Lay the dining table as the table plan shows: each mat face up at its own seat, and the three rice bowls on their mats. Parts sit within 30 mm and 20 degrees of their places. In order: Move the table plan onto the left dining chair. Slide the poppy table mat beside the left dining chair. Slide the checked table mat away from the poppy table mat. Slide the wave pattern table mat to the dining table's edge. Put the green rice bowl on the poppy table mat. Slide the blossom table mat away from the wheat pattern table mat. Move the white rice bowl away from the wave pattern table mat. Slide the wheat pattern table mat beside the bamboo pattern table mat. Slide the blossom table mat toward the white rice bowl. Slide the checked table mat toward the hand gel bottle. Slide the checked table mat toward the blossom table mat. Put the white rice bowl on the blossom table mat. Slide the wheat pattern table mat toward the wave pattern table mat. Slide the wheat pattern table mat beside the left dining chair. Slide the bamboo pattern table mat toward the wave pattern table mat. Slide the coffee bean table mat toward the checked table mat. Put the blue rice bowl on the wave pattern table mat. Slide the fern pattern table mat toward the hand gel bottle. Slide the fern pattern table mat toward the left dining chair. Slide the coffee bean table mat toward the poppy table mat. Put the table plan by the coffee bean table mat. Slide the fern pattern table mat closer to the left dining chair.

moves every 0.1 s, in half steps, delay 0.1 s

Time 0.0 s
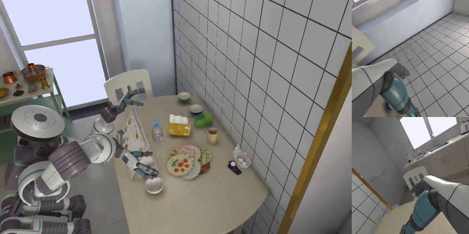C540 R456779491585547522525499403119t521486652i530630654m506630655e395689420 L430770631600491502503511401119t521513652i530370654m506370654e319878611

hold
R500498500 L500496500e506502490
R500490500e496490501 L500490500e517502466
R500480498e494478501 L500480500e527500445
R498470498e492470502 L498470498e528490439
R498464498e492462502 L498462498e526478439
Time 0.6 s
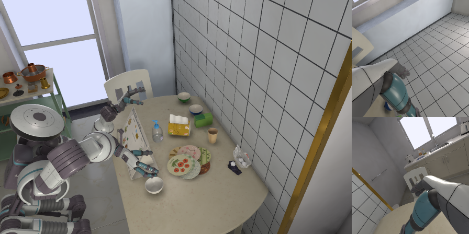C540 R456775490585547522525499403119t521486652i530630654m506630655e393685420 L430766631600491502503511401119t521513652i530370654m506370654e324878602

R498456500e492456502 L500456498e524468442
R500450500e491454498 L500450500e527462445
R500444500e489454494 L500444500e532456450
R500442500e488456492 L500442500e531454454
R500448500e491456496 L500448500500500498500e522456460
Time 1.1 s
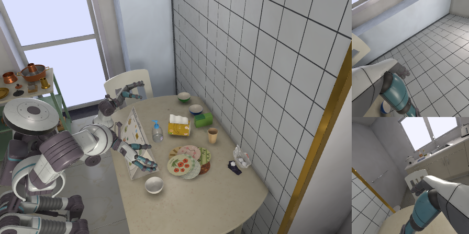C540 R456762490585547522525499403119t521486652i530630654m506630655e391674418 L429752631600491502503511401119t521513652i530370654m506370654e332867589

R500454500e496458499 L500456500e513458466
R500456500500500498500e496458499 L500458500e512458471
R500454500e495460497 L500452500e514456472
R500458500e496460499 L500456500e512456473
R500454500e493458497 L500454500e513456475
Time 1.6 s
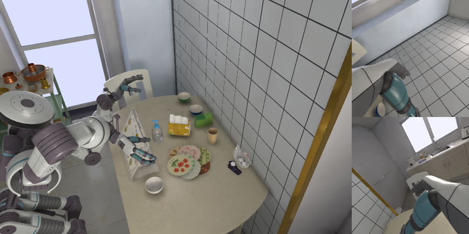C540 R456750490586547522525499403119t521486652i530630654m506630655e389663418 L429740631600490502503511401119t521513652i530370654m506370654e335856582

R500456500e495460497 L500456500e509456476
R500452500e495458495 L498452500e511452475
R500454500502500500500e495458497 L500454500e507454474
R500454500e495456497 L500452498e509452474
R500456500e498458498 L500456500e505452474
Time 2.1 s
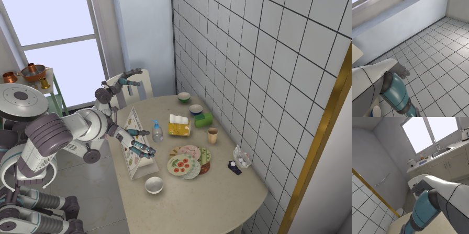C540 R456738490586546522525499403119t521486652i530630654m506630655e388652417 L429728631599490502503511401119t521513652i530370654m506370654e338843576

R498454500e496456499 L500454500502500500500e505450474
R498452500e495456497 L498452500e505448474
R498450500e495456497 L498450500e507446474
R500452500e495456497 L500452498e504446472
R500454498e496456499 L500454498e502446473
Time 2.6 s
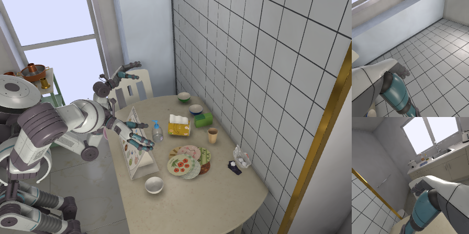C540 R456725490586546522525499403119t521486652i530630654m506630655e387641417 L429716631599490501503512401119t521513652i530370654m506370654e339830569

R500456498e498458498 L498456500e498446472
R498456500e498458498 L498456500e496444470
R498454500e498458498 L500454500e497442468
R500456500e496458499 L500456500e496442464
R500456500e495460497 L500456500e496440462
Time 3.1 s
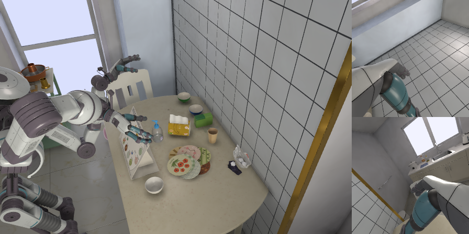C540 R456713490586546522525499403119t521486652i530630654m506630655e386630416 L429704631599490501503512401119t521513652i530370654m506370654e339815562

R500462500e496464499 L500462500e493440459
R502470500e496468501 L502470500e487444458
R502484500e499474504 L504486501e483454459
R502494502e501486504 L505496503498498502500e492468463
R505502503498500502500e504498501 L505508503e501482469
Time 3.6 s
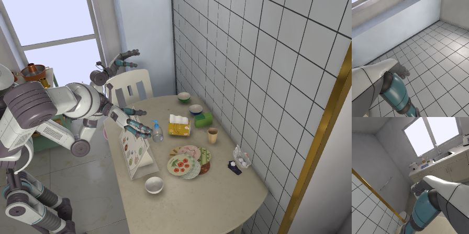C540 R456707490586546522525499403119t521486652i530630654m506630655e385622417 L429697631599490502503512401119t521513652i530370654m506370654e336802551

R504506501 L504508501498500502500e506494482
hold
L498490500
hold
R496496499t500501500i500499500m500499500 L496496499t500499500i500501500m500501500
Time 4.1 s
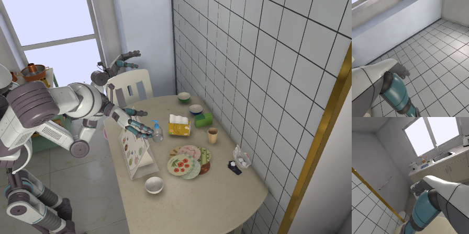C540 R457708491585547521525499403119t521486652i530630654m506630655e386623417 L430699631600491502503511401119t521513652i530370654m506370654e336802549

R500508490510502508500t500504501i500496501m500496500e508524463 L497504495505498511500t500496501i500504501m500504500e489508527
R505524474522508518500t500504501i500495501m500495500e513546430 L497516486510496527500t500493501i500507501m500508500e470516570
R509542455537514527500t500506501i500494501m500495500 L497528476515494542500t500491501i500509501m500510500e452520619
R510550445544516533500i500496500m500495500 L495536468522494553500t500490500i500509500m500510500e443510652
R506550445551516536500t500507501i500497500m500498500 L493548467525494558500t500490500i500509500m500510500e440496658
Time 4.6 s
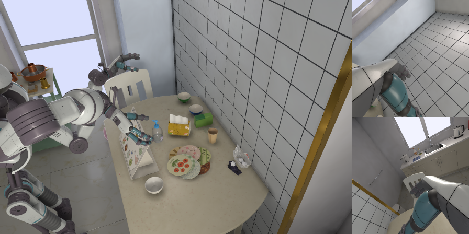C540 R458717483578556526515524404109t522493653i530622655m506624654e388634400 L429706627598517507503521402101t522503653i530382655m506381654e328805569

R504546452553516536500t499500500i500501500 L492554465527498558500t500490500i500510500m500510500e453484633
R502542463552516534500t500499500i500501500m500499500 L494560462529504557500t500490500i500510500m500511500e453476623
R500542471554514533500 L495574458531508557500t500489500i500510500m500511500e451480603
R500536482556514531500i500499500 L495584456532514554500t500489500i500510500m500511500e450488579
R499530486559514528500 L493598448533524550500t500490500i500511500m500511500e441500556
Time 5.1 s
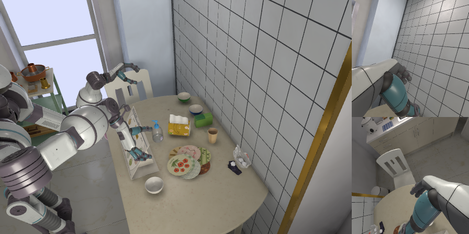C540 R457728476566561545488567427107t521494653i530622655m506622654e384657372 L427726618579559516485544412067t522486653i530398655m506398654e314802597

R500524490561514528500 L492604442533532548500t500490500i500511500m500511500e431506552
R503514493563516525500 L490608443530538545500t500492500i500505500m500505500e429504550
R505506497564516523500 L490608445524542544500t500498500i500504500m500503500e435496549
R508502500564516523500 L493608448516544546500t500498500e451488548
R513494501566518520500 L495598450511544549500t500497499i500505499m500503499e477476546
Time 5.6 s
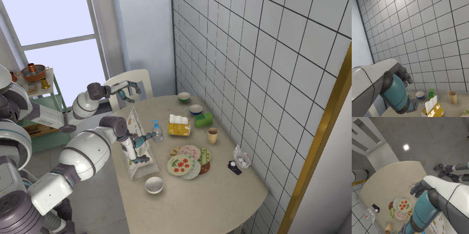C540 R458732476562544565463590476107t521494653i530621655m506622654e376682354 L423755603555583512441549436048t522477653i530409655m506408654e298802609

R516494499566520520500 L498592453504542554500t499500500i500501500m500501500e507468540
R521490493565520518500 L499580459500538557500t500499500i500499500
R526482488565520517500 L503562467495532554500
R531482483565522517500 L502552473494524548500
R533482481565522517500 L504540479494518540500
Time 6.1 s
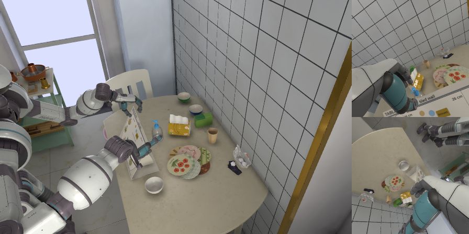C540 R464728474570515570449578535107t521494653i530621655m506622654e366703345 L421776594514599502410513459045t521475653i530409655m506409654e304794616

R534482476565524517500 L502528483496514529500
R538486469563526517500 L502512491497508515500
R540492460561526517500
R545496453561528517500
R546502447562528519500
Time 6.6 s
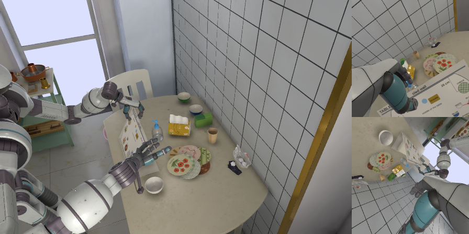C540 R475723465585493553453537580107t521494653i530621655m506622654e358717341 L421780591500600500406500465045t522475653i530409655m506409654e309792616

R546512447560528520500e473586500
R545524445558530520500e475606509
R545538443556530523500
R543550444557530526500
R543560444557530528500
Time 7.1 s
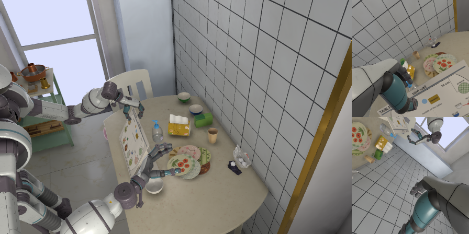C540 R488730450597493524475482595107t521494653i530621655m506622654e351746344 L421780591500600500406500465045t522475653i530409655m506409654e309792616

R540570448557530528500
R535584455556530531500
R531598465555528535500
R525610474551526538500
R519618484549524538500
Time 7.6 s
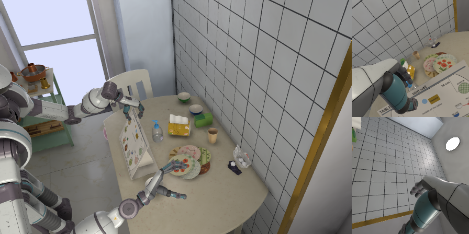C540 R497754438598518501511436576107t521494653i530621655m506622654e344782363 L421779591501600500406501465045t522475653i530409655m506409654e309792616

R513624493549524538500
R508624507547520539500
R499622523543516540500
R494616536539514539500
R486614548537512539500
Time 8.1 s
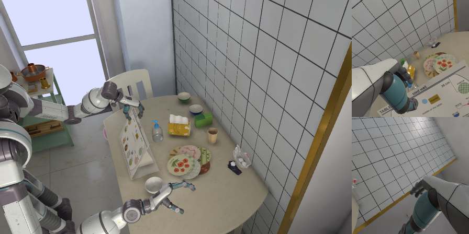C540 R498786441586551500546422542107t521494653i530621655m506622654e337805387 L421779591501600500406501465045t522475653i530409655m506409654e309792616

R483608553534508535500
R484598550530506532500
R487588542527506529500
R489572535524506525500
R491554526516504519500
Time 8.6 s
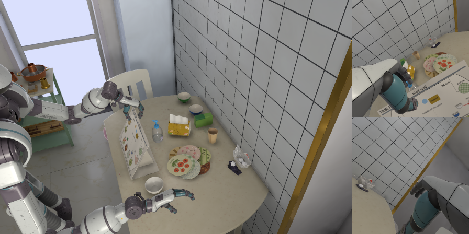C540 R494811454569572512569430519107t521494653i530621655m506622654e333815404 L421779591501600500406501465045t522475653i530409655m506409654e309792616

R495528515508502510500
hold
R500500500
R500500498
hold
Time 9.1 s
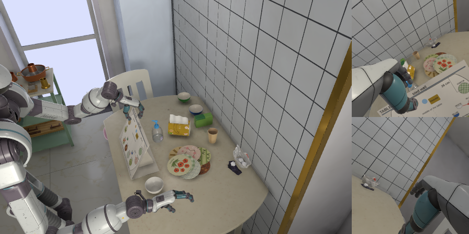C540 R493815456565574514573433516107t521494653i530621655m506622654e333816406 L421779591501600500406501465045t522475653i530409655m506409654e309792616

Li500501500m500501500
L509518496t500496500i500505500m500504500
L524540489500502502500i500506500m500505500
L524560487t500496500i500506500m500505500
L514566489t500496500i500505500m500505500
L501562494t500496500i500504500m500504500
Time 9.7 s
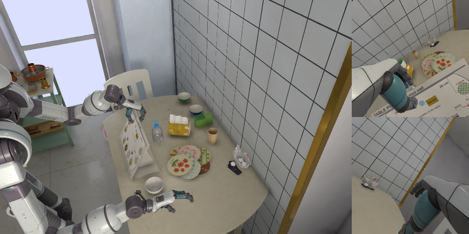C540 R493815456565574514573433516107t521494653i530621655m506622654e333816406 L425788589499600500406499466035t522471653i530416655m506415654e308795613

L495548497t500496500
L492534500t500499500m499500500
Lt500491498i500506498m500503499
L500502500t499500500i501500500m500501500
Lt499500500i500499500
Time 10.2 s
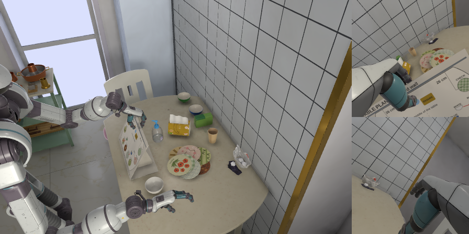C540 R493815456566574514572433516107t521494653i530621655m506622654e333816406 L424797589500600500406500466023t522463652i530422654m506419654e304798612

Lt500502501i500497501
hold
Lt500499500i500502500m500502500
Lt500495500i500506500m500505500
hold
Lt500496500i500505500m500505500
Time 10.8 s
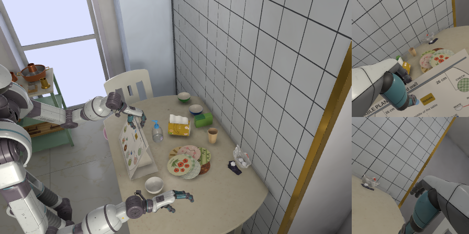C540 R493815456565574514573433516107t521494653i530621655m506622654e333816406 L424797589500600500406500466020t521462653i530423655m506422654e304798612

Lt500496500i500501500m500505500
Lt500496500m500505500
R500500500 Lt500496500m500500499
Lt500496500m500499500
Lt500496500m500499500
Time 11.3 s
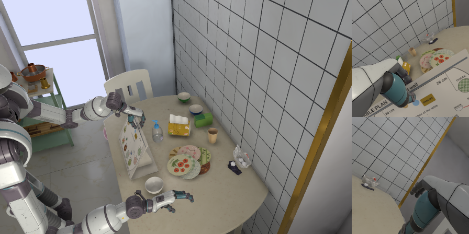C540 R493815456565574514573433516107t521494653i530621655m506622654e333816406 L424797589500600500406500466011t522456653i530424655m506426655e304798612

Lt500496500
Lt500496500
Lt500496500
Lt499498500i500501500
Lt500497499i500505499m500503499
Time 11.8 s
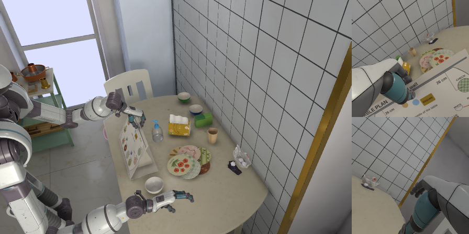C540 R493815456565574514573433516107t521494653i530621655m506622654e333816406 L424797589500600500406500466006t522450653i530424655m506425655e304798612

Lt501492496i500508497m500505498
Lt502486494i500511496m500507497
hold
Lt501487495
Lm501504498
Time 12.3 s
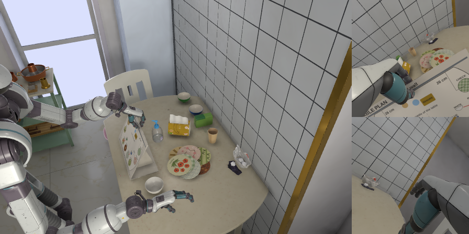C540 R493815456565574514573433516107t521494653i530621655m506622654e333816406 L424797589500600500406500466000t522448652i530428654m505427654e304798612

hold
hold
L477488491
L451476482
L429460475
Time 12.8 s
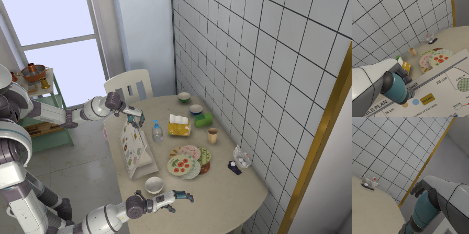C540 R493815456565574514573433516107t521494653i530621655m506622654e333816406 L420795587500600500406500466000t522448652i530428654m506427654e302798612

L425448473e479498515
L438426477e504486518
L458406485
L478392493
L491390496e566442529
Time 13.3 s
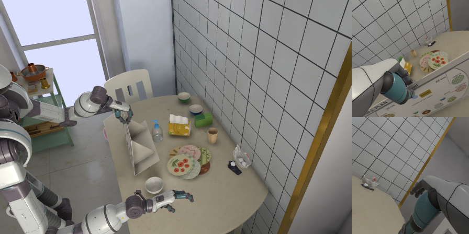C540 R493815456566574514572433516107t521494653i530621655m506622654e333816406 L406776582501600500406501466000t522448652i530429653m506428653e304795616

L498388498e562410560
L498386500e553382585
L496388501e545368586
L496390501e536364580
L498394500e528362574
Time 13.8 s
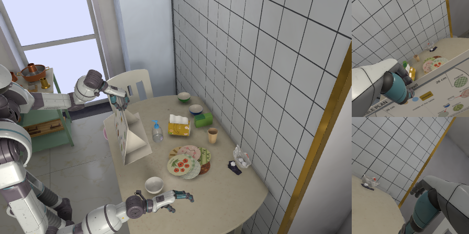C540 R493815456566574514572433516107t521494653i530621655m506622654e333816406 L405748582500600501406500466000t522448652i530429653m506428654e316767634

L498400500e518366566
L498416500e513388548
L498430500e507412533
L498460500e504450518
Le499480506
